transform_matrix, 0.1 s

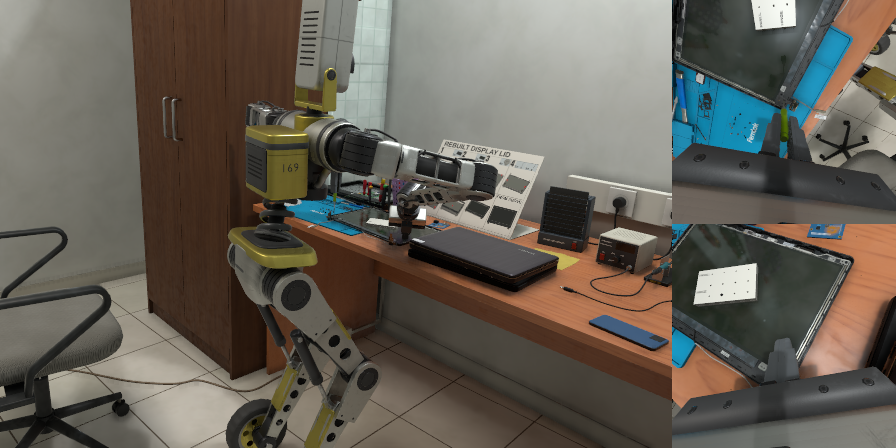R 407 46 772, 37 50 -78, 79 -61 -2, 0. L 301 317 870, -1 2 -100, -90 -43 0, 10. Base. Camera -671 -1324 1320, 49 82 -29, 86 -50 4
right matrix: 0.487 0.789 0.375 0.407 0.607 -0.614 0.505 0.046 0.628 -0.019 -0.778 0.772; gripper: 0.000
left matrix: 0.429 -0.903 -0.006 0.301 -0.903 -0.429 0.024 0.317 -0.024 -0.005 -1.000 0.870; gripper: 0.010
base: 0.000 0.000 0.000

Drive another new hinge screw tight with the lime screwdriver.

right matrix: 0.489 0.789 0.373 0.407 0.607 -0.614 0.504 0.047 0.626 -0.020 -0.779 0.770
left matrix: 0.472 -0.882 -0.010 0.301 -0.881 -0.472 0.024 0.318 -0.026 -0.003 -1.000 0.866; gripper: 0.000
